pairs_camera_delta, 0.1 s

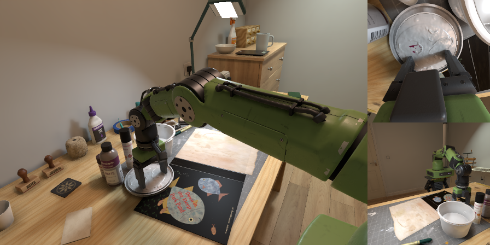R -102 178 696, 5 88 47, 71 -36 61, 81. Camera 499, -6 -89 -46

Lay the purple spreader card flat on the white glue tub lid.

position x=+0 y=-16 z=-9 grip=+13
